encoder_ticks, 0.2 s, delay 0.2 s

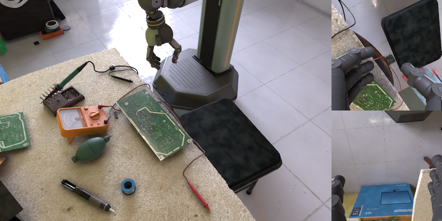R joints 93 44 -120 131 -67 -16 83, 351 -200 267, 0 0 -100, 0 100 0, 126, tips 0 -75 145, 23 74 147, 0 74 147, -23 74 147. L joints 4 6 7 95 -8 -107 -33, 449 334 147, -15 11 -98, -83 53 19, 41, tips 0 32 145, 23 -27 147, 0 -27 147, -23 -27 147. Torso joints 775. Camera 854 975 752, -35 -55 -76, -84 54 0
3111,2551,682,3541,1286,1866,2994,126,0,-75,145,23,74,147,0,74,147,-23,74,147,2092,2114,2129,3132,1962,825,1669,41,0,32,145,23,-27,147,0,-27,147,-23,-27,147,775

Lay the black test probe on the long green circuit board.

3111,2551,682,3541,1285,1866,2994,126,0,-75,145,23,74,147,0,74,147,-23,74,147,2092,2137,2028,3109,1834,875,1536,41,0,30,145,23,-27,147,0,-27,147,-23,-27,147,775
